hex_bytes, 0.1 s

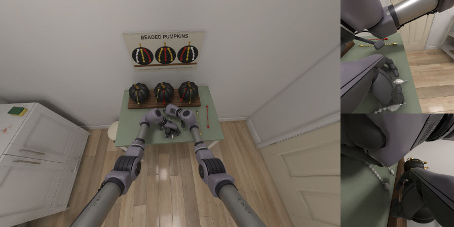R 0 745 464, -2 73 68, -98 -15 12, 11, tips 16 28 109, 23 65 110, 5 43 74, -11 40 66, -27 38 59. L 18 775 261, 6 87 -49, -95 -11 -30, 11, tips 16 -28 108, 22 -64 109, 5 -43 74, -11 -40 66, -27 -37 60. Base. Head 0 60. Camera 1592, 0 87 50, 100 0 0

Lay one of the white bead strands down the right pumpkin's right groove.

800800800800800800E25800800800800800800800800800800800800800800800800800800800800800E988047E07F87FA82A7F8800800800800800800800800800800800800800800
